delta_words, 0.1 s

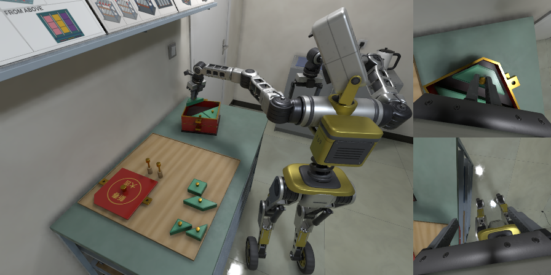R 488 511 973, 0 100 0, 100 0 -6, 110. L -69 648 1227, -19 96 19, 73 1 68, 15. Base. Camera 1664, 1 62 78, 100 -2 0

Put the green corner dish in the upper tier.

R right 0 L up 1 away 19 ccw 1 close 15 B500500500
